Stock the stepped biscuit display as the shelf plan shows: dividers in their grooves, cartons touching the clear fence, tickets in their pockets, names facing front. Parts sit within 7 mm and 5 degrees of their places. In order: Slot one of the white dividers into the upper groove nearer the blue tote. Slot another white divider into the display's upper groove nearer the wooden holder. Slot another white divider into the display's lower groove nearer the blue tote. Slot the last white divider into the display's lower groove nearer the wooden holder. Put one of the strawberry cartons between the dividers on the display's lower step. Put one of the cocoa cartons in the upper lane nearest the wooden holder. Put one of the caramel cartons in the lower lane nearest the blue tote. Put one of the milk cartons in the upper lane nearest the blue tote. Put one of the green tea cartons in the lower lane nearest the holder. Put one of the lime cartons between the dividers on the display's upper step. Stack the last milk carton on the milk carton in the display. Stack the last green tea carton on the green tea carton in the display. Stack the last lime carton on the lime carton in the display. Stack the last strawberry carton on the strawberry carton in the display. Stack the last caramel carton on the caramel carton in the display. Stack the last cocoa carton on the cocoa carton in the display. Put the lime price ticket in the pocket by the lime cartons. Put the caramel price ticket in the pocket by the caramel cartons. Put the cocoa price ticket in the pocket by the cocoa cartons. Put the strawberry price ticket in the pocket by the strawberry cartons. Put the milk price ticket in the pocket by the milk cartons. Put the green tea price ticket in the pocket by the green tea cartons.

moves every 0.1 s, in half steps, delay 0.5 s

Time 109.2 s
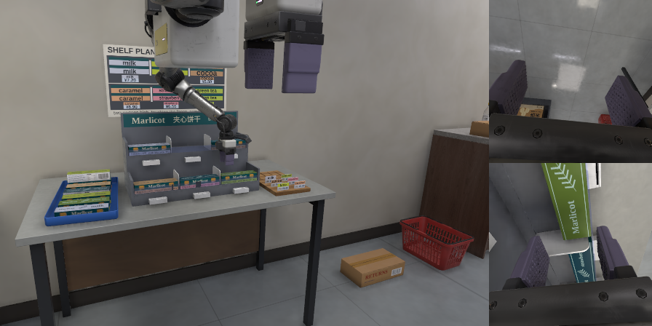C515 R479600616500600500542500409058e417507632 L511508353500600500462500592094e429458362

R395488461499502501500e465454503
R394488460
R394488460
R394488460500502500500
R395488461
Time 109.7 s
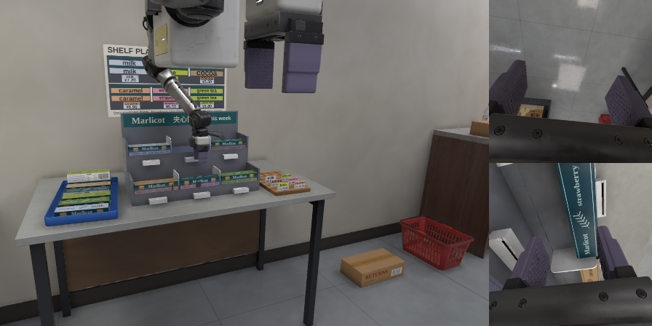C515 R451596606500600501541500409058e402493635 L511507353500600500462500592094e429459362

R395488461
R394488460
R392490461500502500500
R392490461
R394490460500502500500
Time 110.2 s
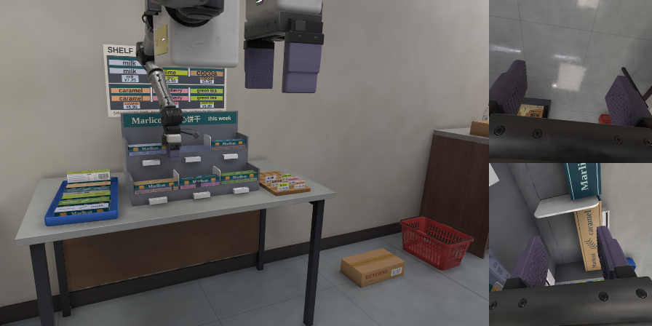C515 R423593596500600500540500408058e394482635 L511507353500600500462500592094e429458362

R395492461
R394494463499502501500
R393496483e472504482
R396498512500502500500
R398500541
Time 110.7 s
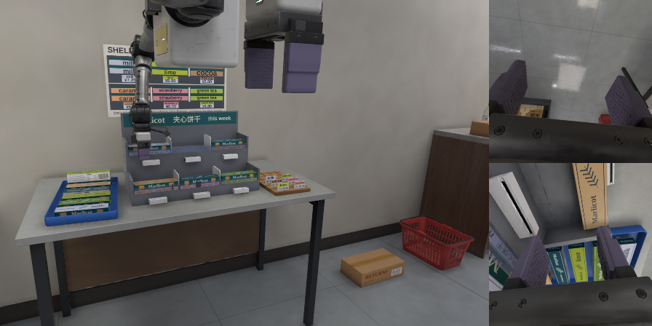C515 R394590586500600500539500408058e389478634 L511507353500600500462500592094e429458362

R402502556
R405504562
R407508565501502501500
R410514568
R414520570
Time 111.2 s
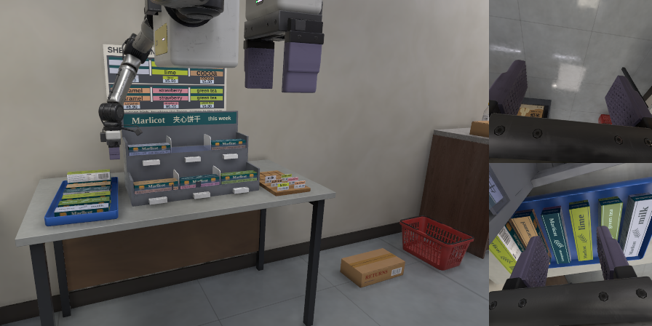C515 R366588583500600500537500407058e383478631 L511507353500600500462500592094e429458362

R419530571
R423540570500500500500
R435554559
R452568542
R474568525e477562453
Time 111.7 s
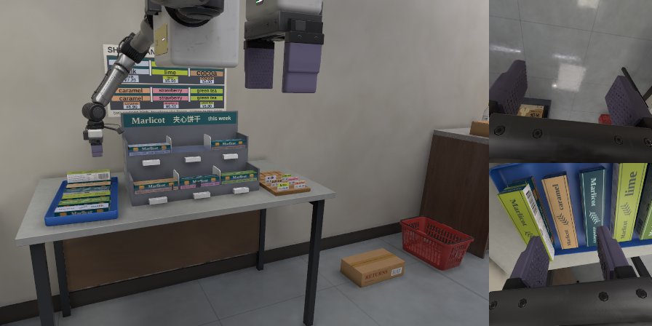C515 R342591600500600500536500407058e380478629 L511507353500600500462500592094e429458362

R493556510
R500534503501500501500
R503516500
hold
hold
